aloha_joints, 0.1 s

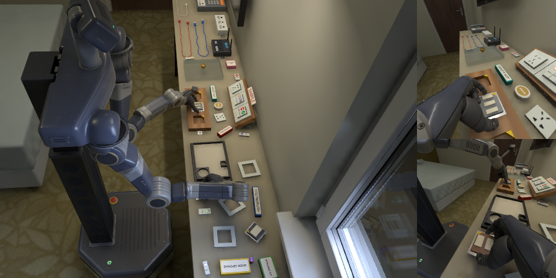R joints 5 29 -4 54 41 -110 -77, 394 -117 29, -50 0 -87, 0 100 1, 30, tips 16 16 124, 15 78 125, 6 45 63, -10 42 56, -22 42 52. L joints -87 28 131 101 -33 -35 64, 407 387 38, 55 0 -84, 1 -100 0, 43, tips 15 -7 125, 15 -87 126, 6 -44 72, -10 -40 63, -22 -40 56. Torso joints 626. Base. Camera 257 -897 1327, 11 63 -77, 99 -11 6
[-1.524, 0.484, 2.294, 1.757, -0.573, -0.612, 1.121, 0.45, 0.015, -0.007, 0.125, 0.015, -0.087, 0.126, 0.006, -0.044, 0.072, -0.010, -0.040, 0.063, -0.022, -0.040, 0.056, 0.083, 0.511, -0.062, 0.949, 0.711, -1.916, -1.344, 0.32, 0.016, 0.016, 0.124, 0.015, 0.078, 0.125, 0.006, 0.045, 0.063, -0.010, 0.042, 0.056, -0.022, 0.042, 0.052, 0.626, 0.000, 0.000, 0.000]

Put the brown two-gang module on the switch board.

[-1.522, 0.482, 2.292, 1.755, -0.572, -0.614, 1.122, 0.39, 0.015, -0.014, 0.125, 0.015, -0.080, 0.126, 0.006, -0.044, 0.073, -0.010, -0.040, 0.066, -0.021, -0.039, 0.059, 0.083, 0.511, -0.063, 0.946, 0.710, -1.913, -1.345, 0.16, 0.016, 0.034, 0.121, 0.017, 0.061, 0.122, 0.006, 0.045, 0.063, -0.010, 0.042, 0.057, -0.021, 0.041, 0.052, 0.626, 0.000, 0.000, 0.000]
